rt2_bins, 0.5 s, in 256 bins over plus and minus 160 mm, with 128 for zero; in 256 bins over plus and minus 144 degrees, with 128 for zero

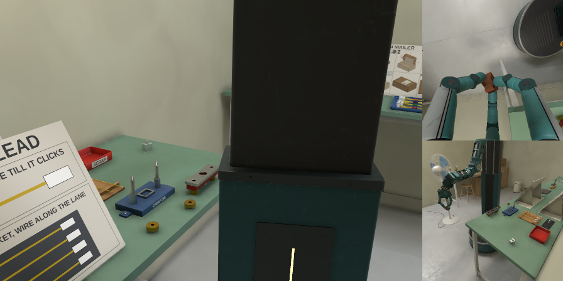R 497 -119 74, 0 0 -100, -50 87 0, 22, tips 0 -24 152, 9 5 147, -21 12 152. Base. Camera -709 55 514, 93 13 -34, 14 -99 1

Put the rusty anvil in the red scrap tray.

0 128 128 128 128 128 128 243 128 128 128 128 128 128 128 128 128 128 128 143
